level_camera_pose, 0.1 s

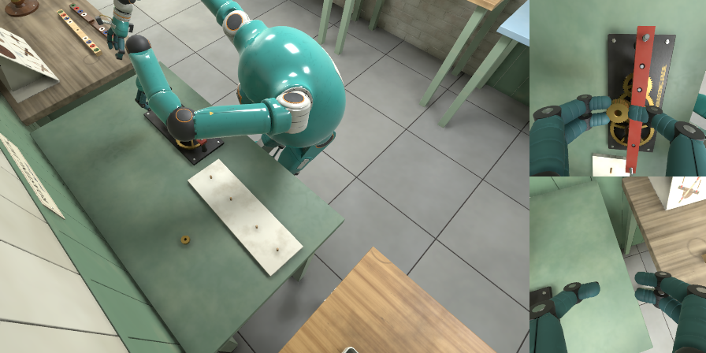R -599 798 1040, -46 85 -26, -49 0 87, 42, tips 0 -31 129, 12 29 131, -12 29 130. L -397 828 794, -7 100 -3, 74 7 67, 20, tips 0 20 129, 12 -16 130, -12 -17 131. Base. Camera 956, 0 86 51, 100 0 0
R350699510454585474451500587042t500500500i500500500m500500500 L401707448493600497574507567020t500500500i500500500m500500500 B500500500

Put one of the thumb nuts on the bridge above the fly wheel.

R350699510454585474451500587043t500499501 L396707460497600499578503563005t500495498i500505498m500506497
